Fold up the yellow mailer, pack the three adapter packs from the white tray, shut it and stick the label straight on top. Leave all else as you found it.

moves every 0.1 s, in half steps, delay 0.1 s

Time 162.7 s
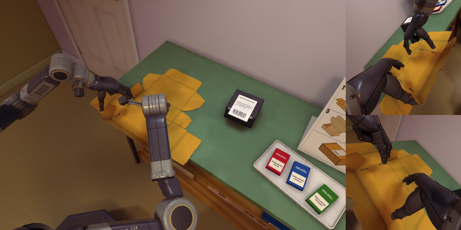C553 R479676376476597494516510598095t516492624i524602625m506602626r490540566l479539560e499653283 L443668390504600493409501459096t515509624i524398625m506397625r490460566l479461560e350662386

R627480458495518560500e505502480 L567548485511500506500
R621486461498520558500e503494496 L540558488510500503500
R598490467499518548500e503484508 L522564489508500501500
R572494474499512534500 L514560490
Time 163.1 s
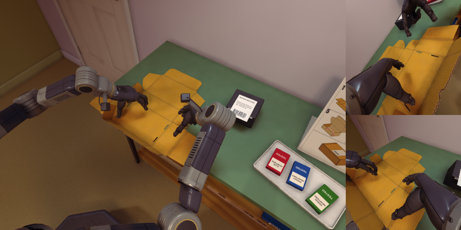C553 R507671367433574499522522595096t515491624i524602625m506602625r490540566l479539560e501652278 L457680387499600502409500459096t515509624i524398625m506397625r490460566l479461560e362662384

R538498485499506518500 L505538493502500500500
hold
L498500500
hold
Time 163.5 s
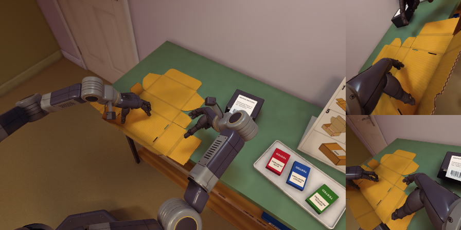C553 R512670365427568501523524594096t515491624i524602625m506602625r490540566l479539560e501651279 L458685386498600503409500459096t515509624i524398625m506397625r490460566l479461560e363664383

hold
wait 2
L498498502
hold
hold
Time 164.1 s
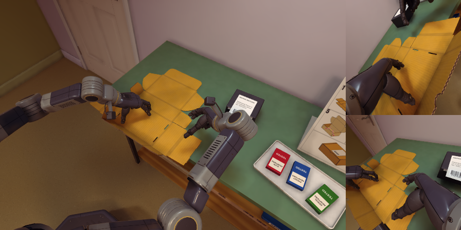C553 R512670365427569500523524594096t515491624i524602625m506602625r490540566l479539560e501651279 L458685387498600503409500459096t515509624i524398625m506397625r490460566l479461560e363664383

hold
R501502496502504502500t500505501i500497501m500499500 L498512500
R505506493503508505500t500517503i500491502m500492500r500500498l500500498 L498526500
R505508491505508505500t500505501i500497501m500498500r499500500l500500499 L498530500
R505506491506506503500t500516501i500492501m500492500r500500498l500500498 L500526500
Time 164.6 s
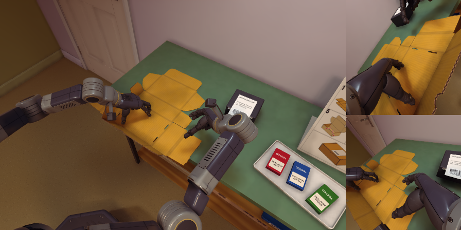C553 R513671365426567503525523594087t515497625i524598626m506600625r490540566l479539559e501652278 L458688387498600503409500459096t515509624i524398625m506397625r490460566l479461560e362666383

R505508491506506503500t500493498i500502499m500501500r500500501l500500501 L498520498505500497500m500500501
R505510495505508505500t500503500i500499500m500495500r501500500l501500500 L496516497509500495500e486510498
R507510495505508505500t500489499i500505499m500503500r500500501l501500501 L494514497513500492500
R507508493505508505500t500494499i500503499r500500501 L492514497518500486500t501498501m501498501
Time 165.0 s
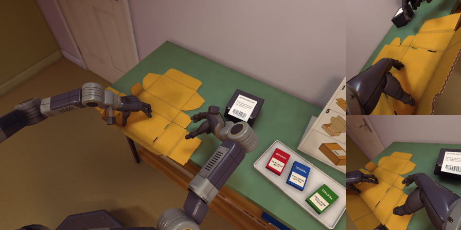C553 R514673363425565510530520593079t515502626i524595626m506596626r490540565l479539559e501657274 L458689387502600507409505459096t514510624i524398625m506399625r490460566l479461560e360668382

R505508493505508505500l500500501 L493514495520500485500
R505512497505506505500t500498499 L492514497520500485500t501497501m501497500
R501538506505506511500 L494514497518500486500m500497500
R495558518504504517500 L496514499516500488500t502497501m500496500
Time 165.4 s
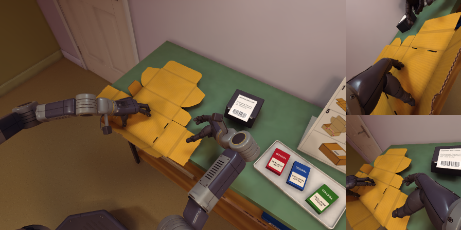C553 R516675362423561517534517592087t515496625i524598625m506598626r490540566l479539560e500661271 L458689386513597522410521461096t514510624i524398625m506399626r490460566l479461560e355672380

R488550525502500514500 L498514500511500492500
R482526528503498507500 L498514502505500495500
R472514528502498502500 Lt502496501
R464508527502498500500
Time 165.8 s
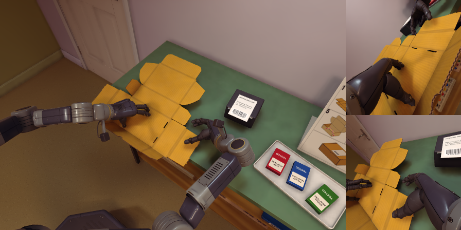C553 R514684367418553519533518593088t515495624i524598625m506598626r490540566l479539560e497665275 L458689386519594530412530463096t514510624i524398625m506398625r490460566l479461560e353676378

R469494516e496508497 Lt502496501
R477480503502500498500e502506484 Lt503495502m501496500
R479458495503502494500e505504477
R473444492501506490500
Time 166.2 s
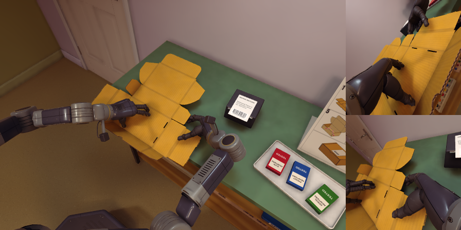C553 R508683370418553519533516593088t515495624i523598625m506598626r490540566l479539560e496667275 L458689386519593530412530463096t514510623i524398625m506398625r490460566l479461560e353676378

R462442501500508486500 Lt503494502
R452448513498510484500 L500514502500500500500m500497500
R442464526495510481500i501499500
R437480533491512479500
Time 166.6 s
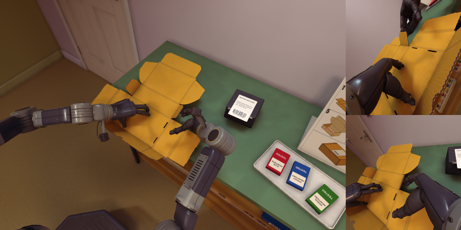C553 R500672371425561524539513591088t515495624i523599625m506598626r490540566l479539560e497668270 L457689386519593530412530463096t515509624i524398625m507397625r490460566l479461560e352676378

R440496538491510480500e504484515
R450510539492506485500e503484523 Lm500498500
R462524537493506489500i501500500e499492524 L501514504
R471528532495504491500
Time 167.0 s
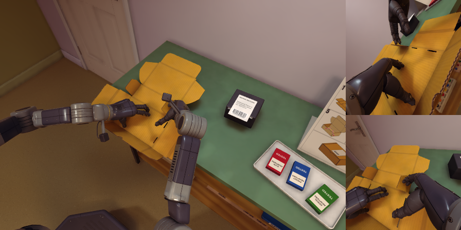C553 R488671379436573524548513587088t515495624i524598625m506598626r490540566l479539560e498665273 L457689386519593530412530463096t515509624i524398625m507397625r490460566l479461560e352676378

R485518518499502494500 Lt503494501
R498504502500500498500m501501500 Lt503494502m500499500
R517480478499498504500i499500500
R534460460501496508500 Lt503493502
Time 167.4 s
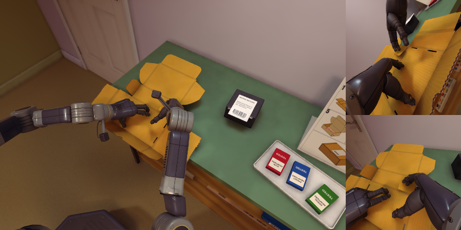C553 R485675383440576524550512586087t515495624i524598625m506597625r490540566l479539560e497665275 L457689386519594530412530463096t515510624i524398625m507397625r490460566l479461560e353676378

R549466456503496510500m500501500 Lm499499501
R558484462502496512500
R567502469504498515500
R570516476504498515500e501500490 Lt503493502
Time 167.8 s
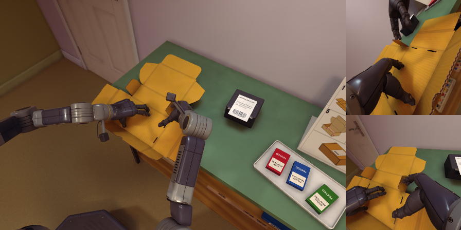C553 R494668374434571524547514587088t515495624i523598625m507599625r490540566l479539560e499664271 L457689386519593530412530463096t515509624i524398625m506397625r490460566l479461560e353676378

R548532489504496513500 Lm499500500
R523540505505496511500
R511554522505496511500 Lt503492502
R509560534505496511500 Lm500500501
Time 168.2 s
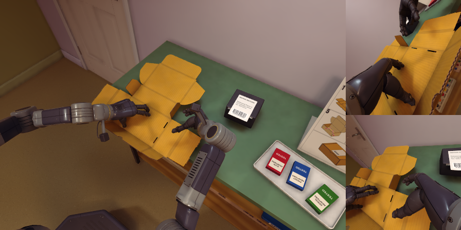C553 R505674371427563524543516589088t515495624i523598625m507599625r490540566l479539560e498666271 L458689386519593530412530464096t515509624i524398625m506397625r490460566l479461560e353676378

R501548533503496508500 Lt504492502
R492526527501498506500
R478512527503500507500
R465508529503498505500
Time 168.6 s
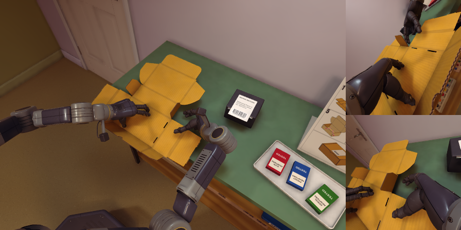C553 R505683378422557523539517590088t515495624i523598625m507599625r490540566l479539560e495667277 L458688386519593530412530464096t515510624i524398625m506397626r490460566l479461560e353676378

R459508531501498504500 Lt504491502m500501500
R462508527e492504511
R478504515500500502500e497502506
R493500505e500500502 Lm500501500
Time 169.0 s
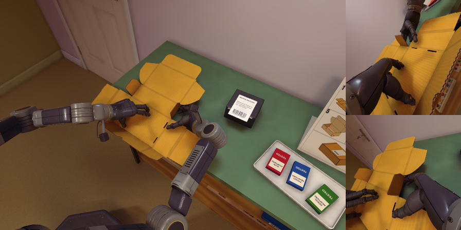C553 R496685385419554523538517591088t515495624i523598625m507599625r490540566l479539560e493669281 L457689386519593530412530464096t515510624i524398625m507397625r490460566l479461560e352676378

Ri501500500 Lt503490502
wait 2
Ri501501500 Lt503492502
Lt503493501
R500500502 Lt502494501m499502501
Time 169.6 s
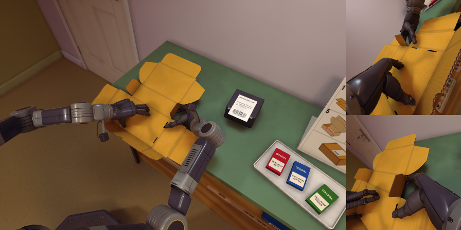C553 R496685385419554523538517591088t515495624i524599625m507599625r490540566l479539560e493669281 L457689386519593530412530464096t515510623i524398625m507397625r490460566l479461560e352676378

Lt502495501
hold
hold
L499516504497498504500m500502501
R500496500498500502500 L501516504493498507500e505490505
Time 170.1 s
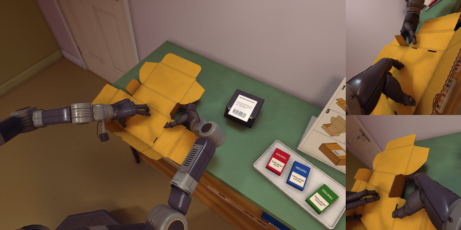C553 R496685385419554523538517591088t515495624i524599625m507599625r490540566l479539560e493669281 L458689386519593530412530464096t515511623i524398625m506397625r490460566l479461560e352676378

R502478502486500516500 L503520508484498512500t503494501e513482510
R501458504476502529500i500499501 L503522508477498517500
R494462497492504517500 L503526508473500520500m500502502
R486476486517508496500 L503528507473500522500
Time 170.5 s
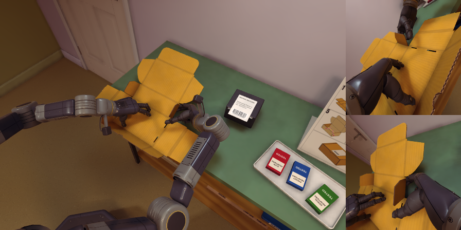C553 R496680385413545519536532588089t515495624i522601625m507599625r490540566l479539560e494664285 L458689387511597519410518460096t516508623i524398625m506397624r490460566l479461560e355672380

R477494477537514483500i503496501 L501530504475500521500t501496501
R473504474548520478500 L500530502479500517500m501504503
R471512474548524475500i504496500 L498530498t500496501
R471516478547526470500i503496500e423594428 L496528497495500509500
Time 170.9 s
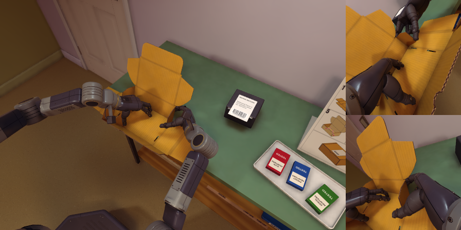C553 R492680381422547542549504587089t515495624i522600626m507599625r490540566l479539560e490678272 L459689388502600505409504459096t516509623i524398625m505397625r490460566l479461560e360668382

R470524484545528470500i503496500e409586443 Lt500495501
R471528488538528471500
R479520493523518481500 L494528497495500505500t500495501
Lm501503501
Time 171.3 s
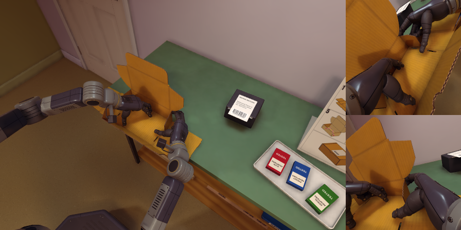C553 R488684378445543571563467570089t515495624i526599625m507599625r490540566l479539560e468699258 L458689387501600505409503459096t516509623i524398625m506397626r490460566l479461560e361667382

Ri500496501 Lt500496501
R496506501498498498500i499495501
Lt499495501
Ri499495502
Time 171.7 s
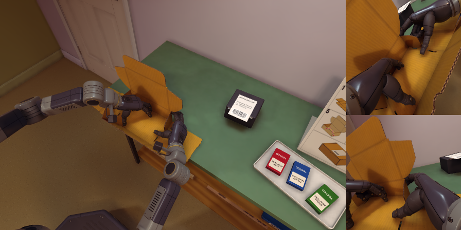C553 R488684378446544572563465569089t515495624i525600625m507599625r490540566l479539560e468699258 L459689387501600504409502458096t516509623i524398625m506397625r490460566l479461560e361667382

Ri499495502 Lt499495501
R495508503 Lm502504502
R497510506
R495518505i499494501
R493526503 L497528495
R493534503 Lm501504501
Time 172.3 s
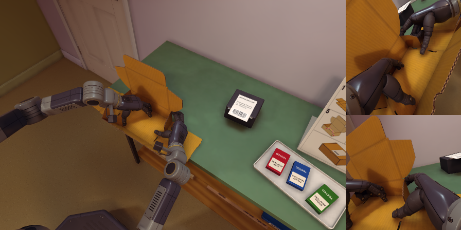C553 R488685379446544572563465569088t515495625i524598626m507599625r490540566l479539560e468699258 L458689388501600504409503458096t516509623i524398625m506397625r490460566l479461560e361667382

R493540503
R491534505t492498499 Lt499495501
Rt488496499
Rt486495499 L496528497m502505502
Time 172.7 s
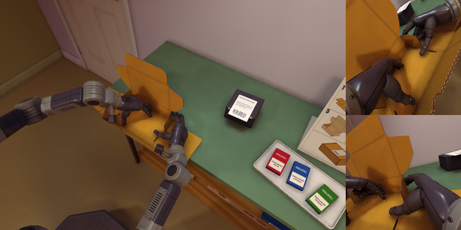C553 R489688378446543572564465569085t526499625i523598626m507599625r490540566l479539560e466700258 L458689387501600504409502458096t515509623i524398625m506397625r490460566l479461560e361667382

Rt484494499
Rt482494498l499499500 L496526497t499497500i500498500m502504502
Rt480493498i500496501 L496510497497500504500m502503502
Rt478492497 L496492499497498504500
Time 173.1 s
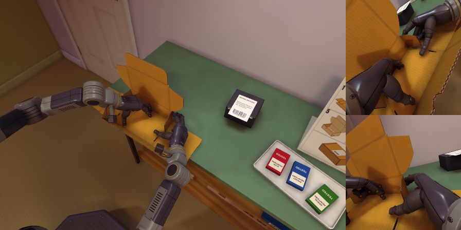C553 R489688378445543572564466569085t526499625i523598626m507599625r490540566l479539560e467700258 L458689387500600504409502458096t515508623i524396625m506396625r490460566l479461560e361667382

Rt477492496 L496460501e508470513
Rt480494498i500497501m500499500 L491430505496500501500t500503501m500501500
Rt487504501i500495501m499496500r500500498l500501499 L476416511494500499500t501504500m499497498
Rt490512501i500492501m499492500r500500497l500500497 L461420519491500495500t501504500
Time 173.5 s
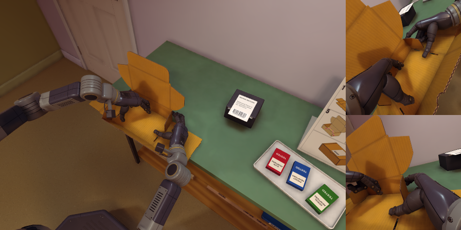C553 R489688379445543572564467569086t526498625i523599626m507599625r490540566l479539559e467700258 L457681388499600503410500457095t514507624i524396625m508399627r490460566l479461560e362662384

Rt490516501i500489501m500491500r500500497l501500497 L435436529487498490500m499497499
Rt490516501r500500497l500500497 L410458536484494484500e419520503
Rt491507500i500491501r500500497 L390486535479494477500e393552485
Rt492499499i500494501r500500497l500500498 L382506532476494472500e389578460
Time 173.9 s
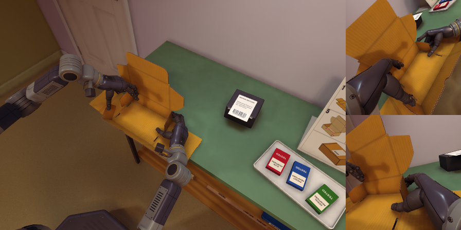C553 R489688379446544572563465569064t524513627i523595626m506589625r490540562l480540556e467700258 L441667394510599492411505454096t515511623i524396625m507396625r490460566l479461560e345665385

Rt492493498i500495500m500501500r500500497l500500498 L391516529476496468500e404588440
Rt492491499i500497500m500502500l500500498 L402524520478496469500e422586426
Rt492491499m500503500r499501498l499500498 L414544492482498471500
Rt491490499i500499500m500503500l499501499 L424562467484498473500
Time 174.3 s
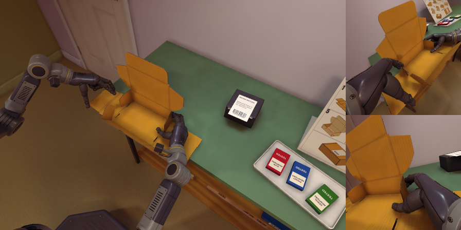C553 R489688379447544572563464569065t524512626i523594625m506590625r491540560l480540554e467700258 L421670399530593478415516450096t515511623i524396625m507395625r490460566l479461560e330679374

Rt491489499r499501501l499500501 L429572458484496473500
Rm500502500r500501502 L430578464484494473500
Rr500500503l500499502 L428578484480492473500
Rt491488499i501498501l500499502 L425576503477488475500
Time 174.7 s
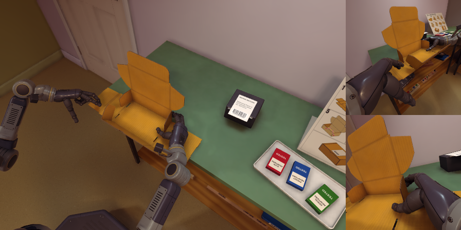C553 R489688379447544572563465569068t524511625i523595625m507593625r490541561l479540555e467700258 L404686390553579468423529443096t515511623i524396625m507395625r490460566l479461560e328703337

Rr500500502l500499502 L423572513475484474500
Rr500500502 L430566512475482476500
Rl499500502 L456548508478484481500
L487530508486490486500
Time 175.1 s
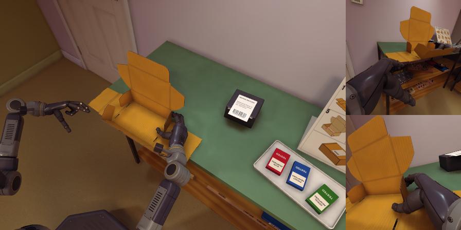C553 R489688379447544572564465569069t523511625i523597625m507594625r490540563l480539556e466700258 L389700393572560464437532429096t515511623i524396625m507395625r490460566l479461560e336708322

L513516520489494490500
Rt492487499r500500501 L530510533491494493500
L532504533497496495500
Ri500497500 L525494524501496496500
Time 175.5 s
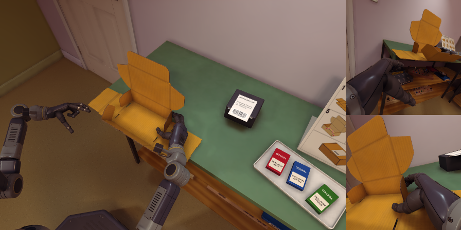C553 R489688379447544572564465569069t523511625i523597625m507594625r490540564l480539557e466700258 L391703397577551463443531424096t515511623i524396625m507395625r490460566l479461560e336707323

L522474515502496498500
L521454511506494501500e486496514
L527436508515492506500
L536426505523492509500
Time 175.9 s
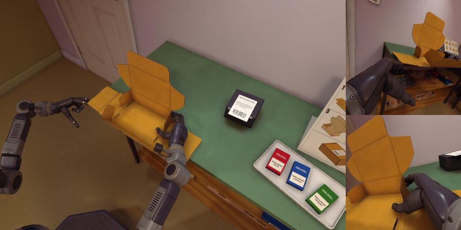C553 R489688379447544572564465569069t523511625i523597625m507594625r491540564l480539557e466700258 L397697402579552468446533422096t515511623i524396625m507395625r490460566l479461560e333706328

L545426494525492508500
L549432485525490506500
L554438477527488506500
L561446472531486508500
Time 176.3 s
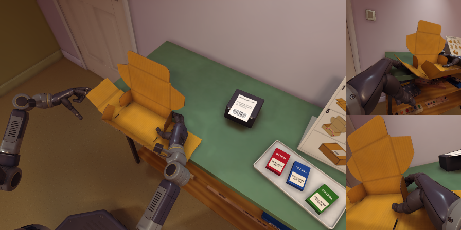C553 R489688379447544572564465569069t524511625i523597625m507594625r491540564l480539557e466700258 L407681401577562484449545426096t515511623i523397625m507395625r490460566l479461560e333706330

L564458463533484513500
L563468456534480515500
L561482456536476513500
L559494458535474511500
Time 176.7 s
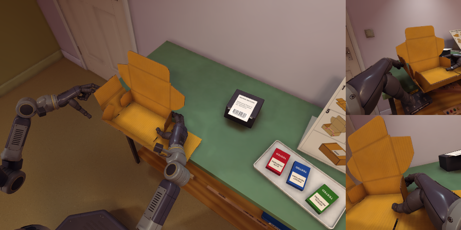C553 R489688379447544572564465569069t524511625i523597625m507594625r491540564l480539557e466700258 L419674395572569507453556432096t515511623i523396625m507395625r490460566l479461560e336707329

L552502461533474509500
L548504464529476506500i501500500
L532504474522482503500
L514502490
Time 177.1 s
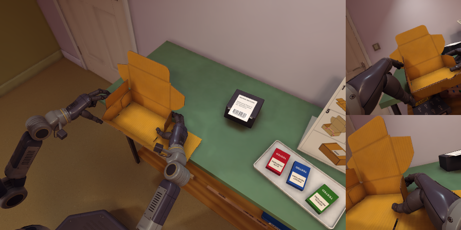C553 R489688379447544572564465569069t523511625i523597625m507594625r491540564l480539557e466700258 L430673387563568537461569439096t515511623i523396625m507395625r490460566l479461560e342708316

hold
Li502501500
Li502502501m500501500
L500500498500500502500t500492501i501511501m500509500
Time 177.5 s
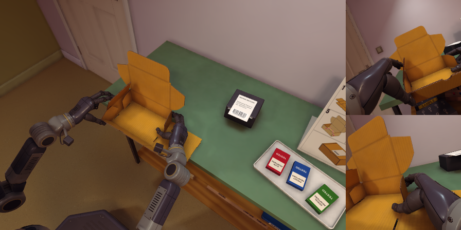C553 R489688379447544572564465569069t523511625i523597625m507594625r491540564l480539557e466700258 L432673386562567542464571440096t515511623i523395624m507395625r490460566l479461560e343708314

L501500496499496504500t500489501i500515501m500512500
L502498498t500492501m500512500
L504496501500496500500t500503500i501512500m500512500
L506496501502498498500i501513500m500512500
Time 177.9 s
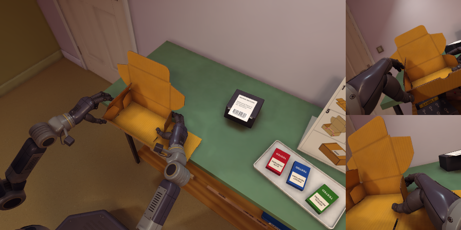C553 R489688379447544572564465569069t523511625i523597625m507594625r491540564l480539557e466700258 L432672386560567544465571439080t515504625i523407625m507410625r490460566l479461560e342708317

L506498503504502499500t500495500i501501500m500499500r500500499
L506498503506506499500t500487501i500501501m500498500r500500498l500500498
L506498503506506499500t500483501i500503501m500499500r500500497l501500497
L508498503508508499500t500489501i501503501r500500497
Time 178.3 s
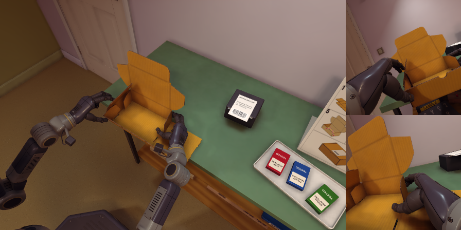C553 R489688379447544572564465569069t524511625i523597625m507594625r491540564l480539557e466700258 L433671387562565545465573442074t515500625i523410626m507412625r490460565l479461559e342708316

L510502503510514497500t500495500i501502500m500501500r500500497l501500497
L510504503508524499500t500496500i501502500m500501500r500500497
L510504503505536505500l500499498
L512506502502542514500r500499498e471492589
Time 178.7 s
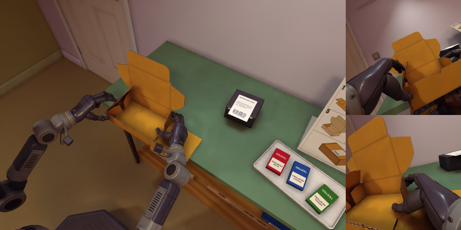C553 R489688379447544572564465569070t523511625i523597625m507594625r491540564l480539557e466700258 L435672387569563537455576454067t515496625i522413626m507414625r490460561l479461555e342708317

L514510500498544526500t501495500i501502500m500501500e456478639
L514516498496538540500r500499499e459460658
L515518496499528548500t500495500i501503500m500502500
L513518494507516551500t499495500i501504500m500503500
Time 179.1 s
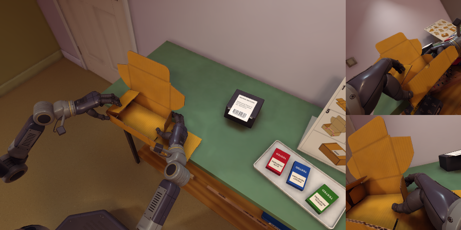C553 R489688379447544572564465569070t524511625i523597625m507594625r491540564l480539557e466700258 L437674386560578519430563467064t516493625i523413626m506415625r490459560l479460554e335704340

L509518493515506549500i500504500
L507514495516498543500
L504512499514494532500
L504510499509494521500
